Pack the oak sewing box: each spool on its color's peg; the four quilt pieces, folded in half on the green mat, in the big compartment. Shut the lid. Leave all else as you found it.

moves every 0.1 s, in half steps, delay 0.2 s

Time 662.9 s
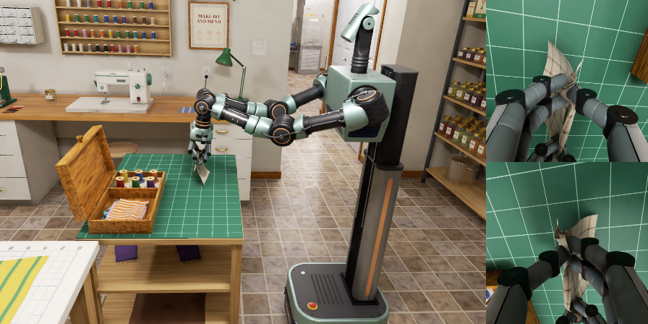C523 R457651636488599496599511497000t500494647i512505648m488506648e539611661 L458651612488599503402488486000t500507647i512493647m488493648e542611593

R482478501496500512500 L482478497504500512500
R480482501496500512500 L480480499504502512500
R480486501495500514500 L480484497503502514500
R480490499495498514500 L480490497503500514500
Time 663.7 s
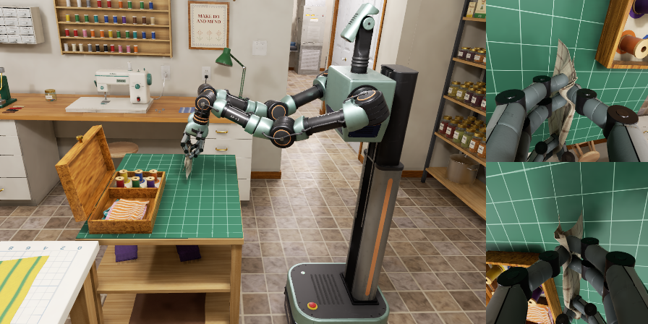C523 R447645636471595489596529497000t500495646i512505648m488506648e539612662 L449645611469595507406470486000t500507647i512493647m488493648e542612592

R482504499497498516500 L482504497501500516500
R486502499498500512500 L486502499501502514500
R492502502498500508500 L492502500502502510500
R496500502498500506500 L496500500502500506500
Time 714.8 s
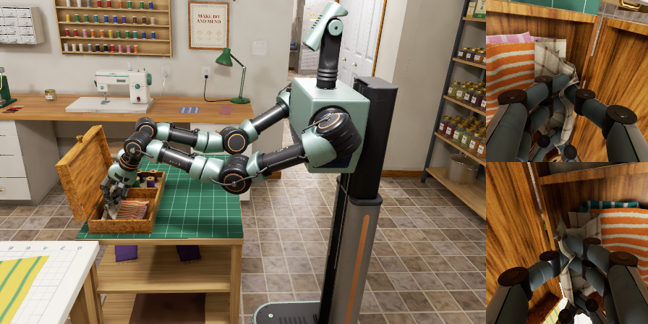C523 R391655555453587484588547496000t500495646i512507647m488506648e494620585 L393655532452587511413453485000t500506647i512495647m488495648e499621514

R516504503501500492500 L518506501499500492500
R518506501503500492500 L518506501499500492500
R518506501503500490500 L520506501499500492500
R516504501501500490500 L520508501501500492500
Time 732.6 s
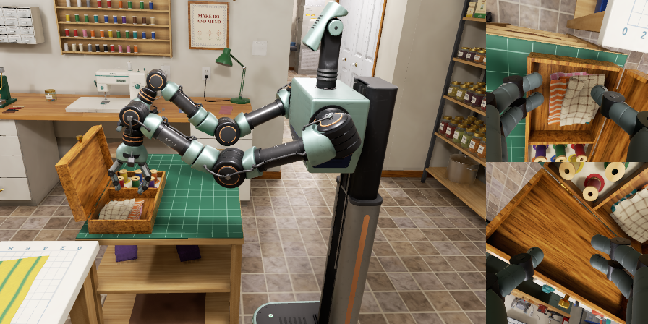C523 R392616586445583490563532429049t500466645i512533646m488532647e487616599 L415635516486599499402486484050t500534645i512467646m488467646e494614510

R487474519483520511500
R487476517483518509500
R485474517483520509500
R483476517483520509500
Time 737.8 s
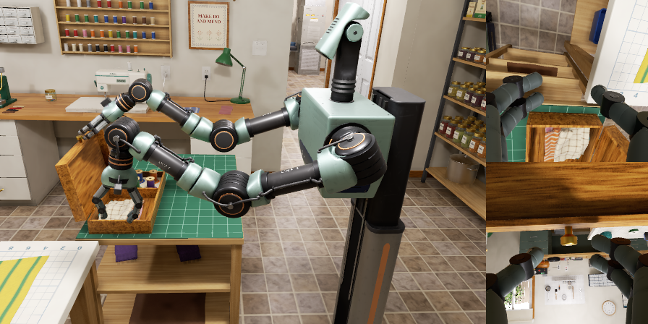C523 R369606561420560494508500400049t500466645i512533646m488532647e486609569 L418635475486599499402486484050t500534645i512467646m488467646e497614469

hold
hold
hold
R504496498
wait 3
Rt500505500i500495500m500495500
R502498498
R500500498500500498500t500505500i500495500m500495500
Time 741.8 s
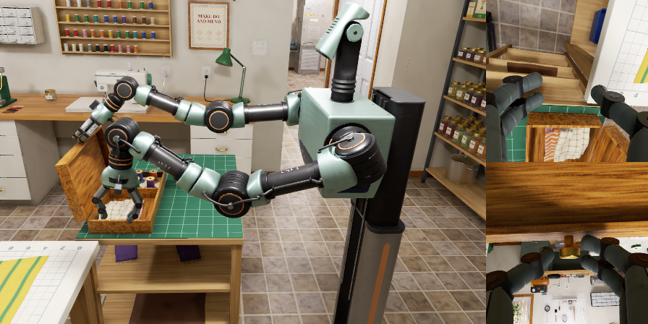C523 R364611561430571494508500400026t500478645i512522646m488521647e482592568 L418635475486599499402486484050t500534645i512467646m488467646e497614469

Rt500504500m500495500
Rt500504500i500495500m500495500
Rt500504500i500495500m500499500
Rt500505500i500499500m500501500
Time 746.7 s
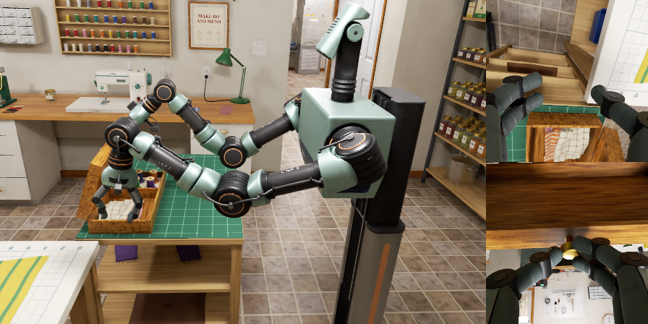C523 R393610563426567494509500400010t500487645i512514646m488513646e494625570 L418635475486599499402486484050t500534645i512467646m488467646e497614469

hold
Rm500502501
R502500500m500503501
R500504500
R498508500500502498500
R500510498
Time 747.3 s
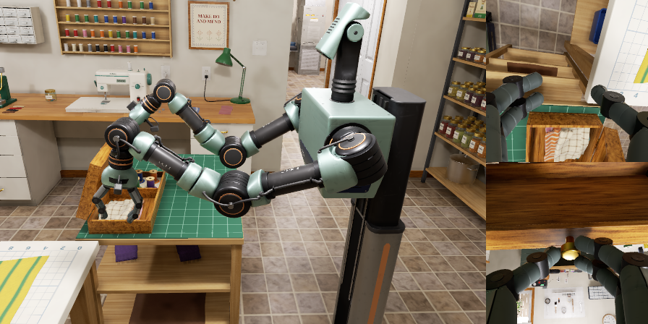C523 R393611563426567494509500400014t500484645i512516646m488516646e494625570 L418635475486599499402486484050t500534645i512467646m488467646e497614469

R500504498
Ri500499500
Rm500498500
hold
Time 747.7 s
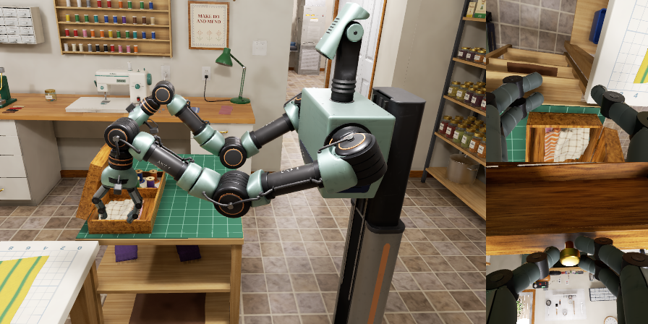C523 R392612562427568494508500400016t500484645i512516646m488518646e494625569 L418635475486599499402486484050t500534645i512467646m488467646e497614469

Rm500497499
Rt500501499
Rm500497499
Rm500497499
hold
R500498500m500496499
R500498502
Rt500501500
Rm500496498
hold
Rt500498501i500501501m500498499
Rt500497501i500497501m500500501
Rm500501501
Ri500496500
Rt500504499i500498499m500497499
Rt500510497i500494497m500492497
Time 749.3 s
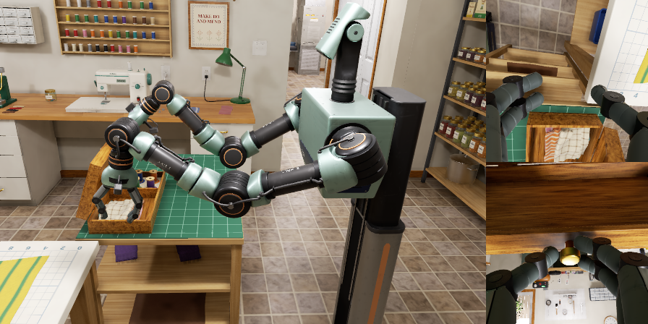C523 R392612562427568494508500400018t500482645i512515647m488519647e494625569 L418635475486599499402486484050t500534645i512467646m488467646e497614469

Rt500515495i500490496m500488496
Rt500512495i500490496m500489496
Rt500512495i500490496m500488496
Rm500487496
Ri500490497
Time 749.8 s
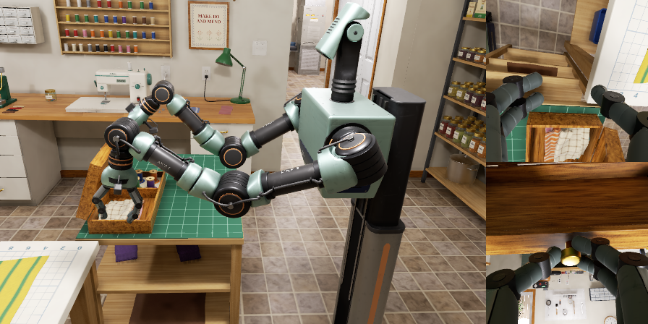C523 R392612563427568494508500400011t500487644i512512645m488517646e494625569 L418635475486599499402486484050t500534645i512467646m488467646e497614469

Rt500509497i500492498m500489497
Rt500508497i500494498m500490497
Rt500509496i500493497m500489496
Rt500511495i500492497m500488496
Rt500512495i500491497
Rm500487495
hold
R504500500
R508502501
R516504501500500502500
R524506502500500504500
R530510502500500504500t500510496i500493497m500489496
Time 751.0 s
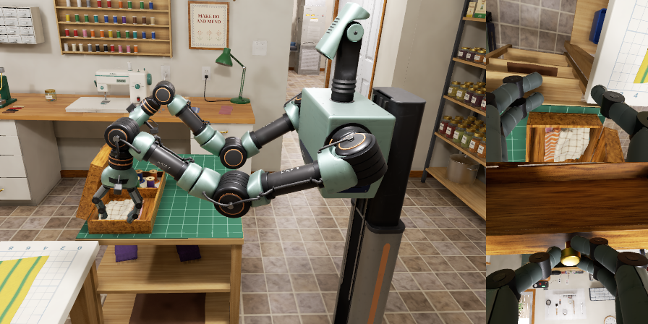C523 R393613563427568494508500400011t500487644i512512646m488517646e495626569 L418635475486599499402486484050t500534645i512467646m488467646e497614469

R534512502500500504500t500511495i500492497m500488496
R536514502500500504500t500510496i500493497m500489496
R536516502500500506500t500512495i500492497m500488496
R536516502500500506500i500491497m500487496
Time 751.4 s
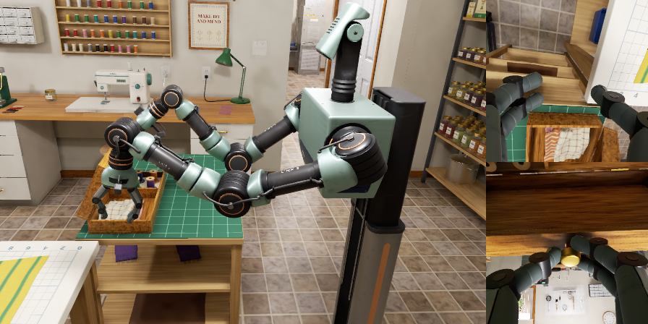C523 R399615563425565494508500400011t500487644i512512646m488517646e499631570 L418635475486599499402486484050t500534645i512467646m488467646e497614469

R536518502500500504500
R534520502500500504500i500491496
R532520502500500504500t500511495i500492496m500488496
R532522502500500504500t500512495i500491496m500487496
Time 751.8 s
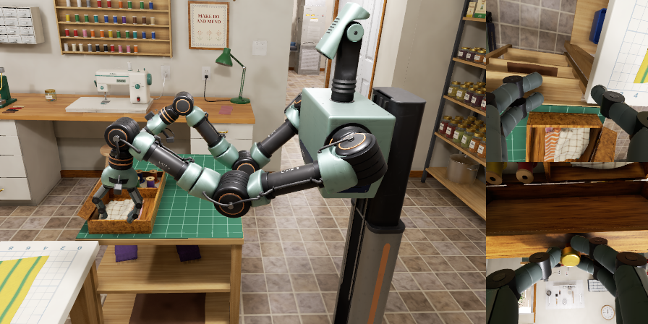C523 R406619563422562494508500400011t500487644i512512647m488516646e506639570 L418635475486599499402486484050t500534645i512467646m488467646e497614469

R530522502500500504500
R530524502500500504500
R530524502500500504500
R528526502500500506500
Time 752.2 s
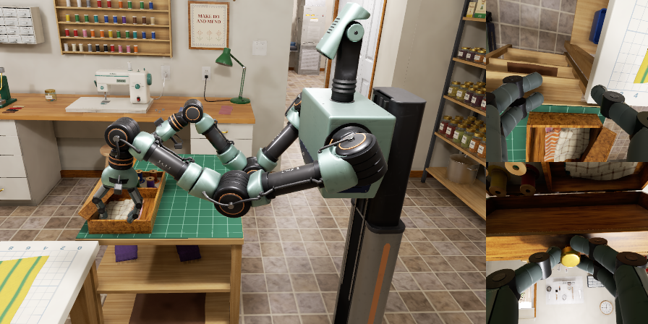C523 R413623564420559494508500400010t500487644i512511646m488517646e513646571 L418635475486599499402486484050t500534645i512467646m488467646e497614469

R528528502500500506500
R524526502500500504500
R522524501500500504500
R516518501
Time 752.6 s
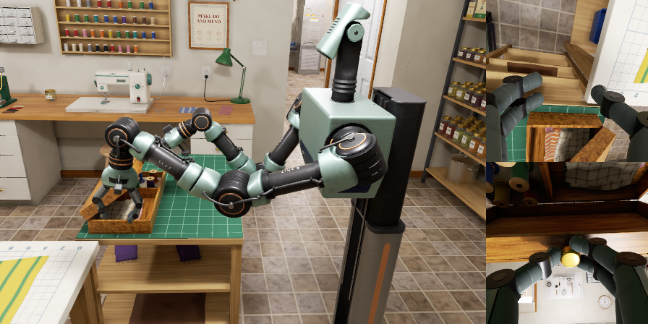C523 R418629564417556493508500400010t500487644i512511646m488517646e522651572 L418635475486599499402486484050t500534645i512467646m488467646e497614469

R510512501
R504506500
R502502500500500500500
hold
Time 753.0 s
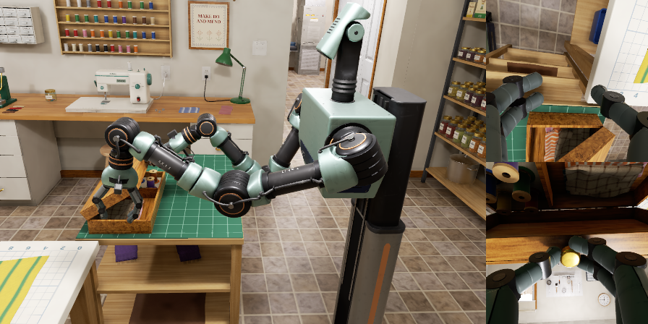C523 R421633564416555493508500400010t500487644i512510646m488517646e528654572 L418635475486599499402486484050t500534645i512467646m488467646e497614469

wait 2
R500500500
R504504500500500502500i500494497m500487495
R508512501
R514518501500502502500
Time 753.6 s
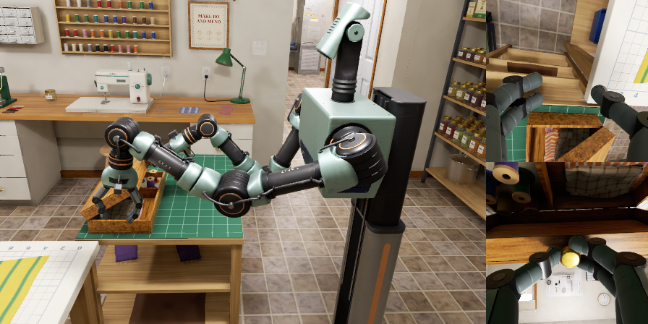C523 R422633564416554493508500400010t500487644i512510646m488517646e529655573 L418635475486599499402486484050t500534645i512467646m488467646e497614469

R516522501500502504500
R516528501500500504500
R516530501500500504500
R516530501
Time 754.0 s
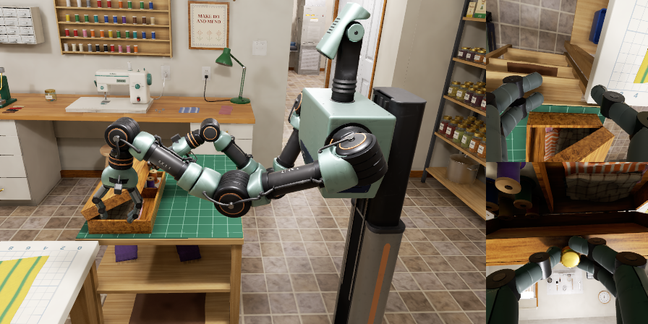C523 R424636564415552493508500400010t500487644i512510645m488517646e535657573 L418635475486599499402486484050t500534645i512467646m488467646e497614469

R514530501500500504500
R512530501500500504500
R512532501500500504500
R512532501
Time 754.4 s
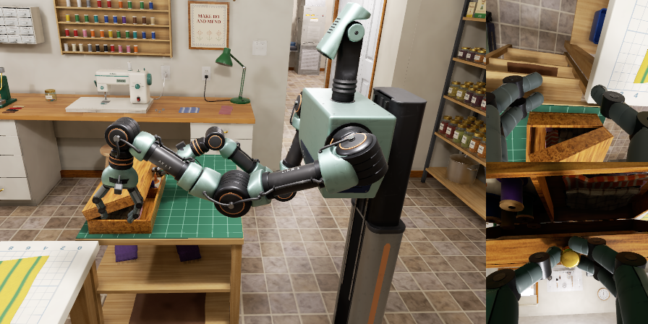C523 R427643564414550493508500400010t500487644i512510645m488517646e543659573 L418635475486599499402486484050t500534645i512467646m488467646e497614469

R510532501500500502500
R508530501500500504500
R508530501500500504500
R506528500500500504500
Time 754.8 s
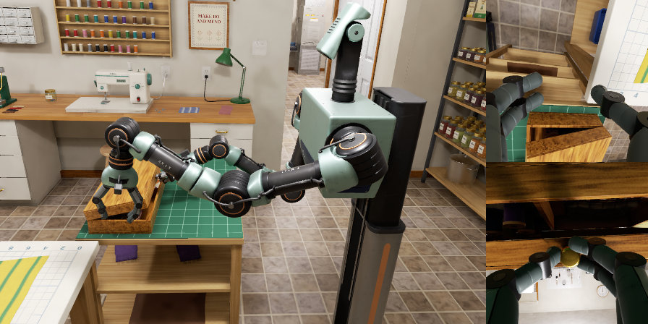C523 R430650564412548493508500400010t500487644i512510645m488517646e550661574 L418635475486599499402486484050t500534645i512467646m488467646e497614469

R504522500
R502516500
R500510500
R500506500
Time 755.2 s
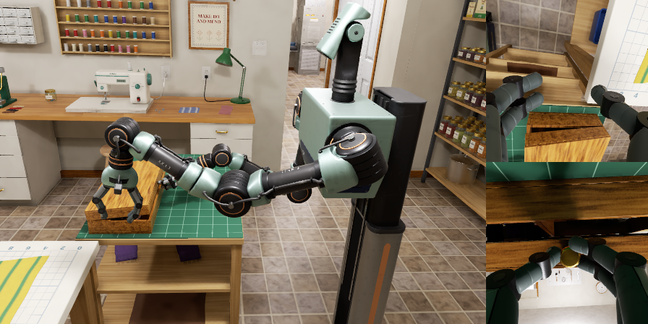C523 R431655565411545492508500400010t500487644i512510645m488517646e556661575 L418635475486599499402486484050t500534645i512467646m488467646e497614469

R500502500500502502500t500513494i500495498
hold
R498496500500500500500
hold
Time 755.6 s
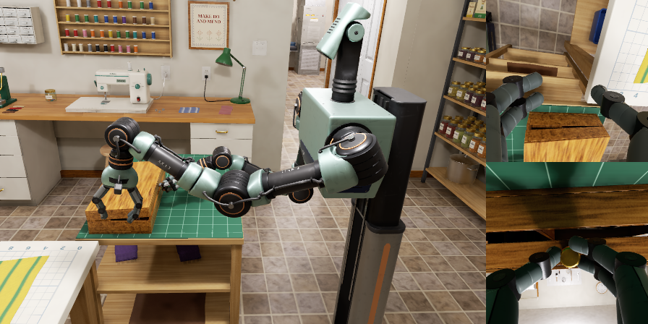C523 R432658565411544493508500400010t500487644i512510645m488517646e558662574 L418635475486599499402486484050t500534645i512467646m488467646e497614469

hold
hold
R500498500
R500500500
R500502500
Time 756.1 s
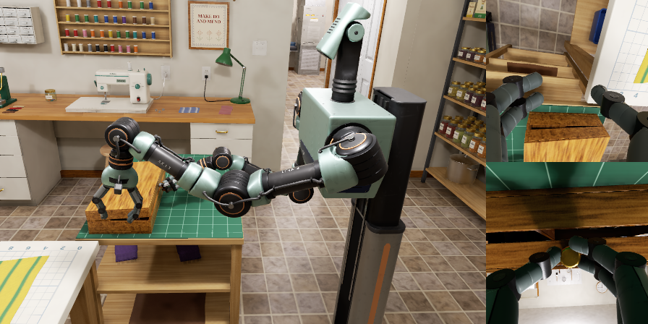C523 R432658565411544493508500400010t500487644i512510646m488517646e558662574 L418635475486599499402486484050t500534645i512467646m488467646e497614469

R500504500t500511495i500496498m500487497
R500504500t500513494i500495498m500486496
R500506500
R500506500500500502500
